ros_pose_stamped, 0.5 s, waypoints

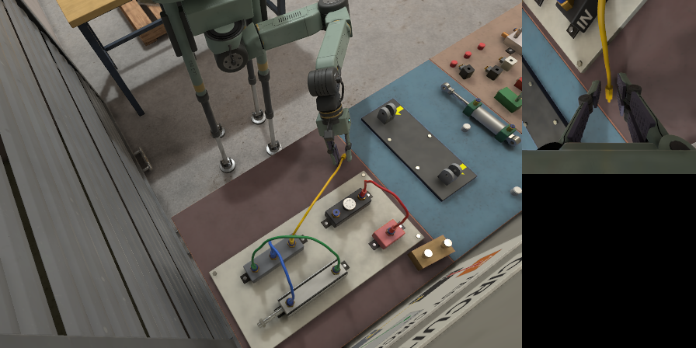R 702 198 36, 47 10 -88, -46 -82 -34, 27. Base. Camera 1121 -121 960, -44 7 -90, 33 94 -9
pose: {position: {x: 0.7015, y: 0.1980, z: 0.0361}, orientation: {x: -0.929, y: 0.275, z: -0.219, w: 0.118}}
gripper: {position: 0.0266}
base: {forward: 0.0000, left: 0.0000, turn_left: 0.000}

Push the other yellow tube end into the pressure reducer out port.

pose: {position: {x: 0.7014, y: 0.1984, z: 0.0348}, orientation: {x: -0.929, y: 0.275, z: -0.219, w: 0.118}}
gripper: {position: 0.0000}
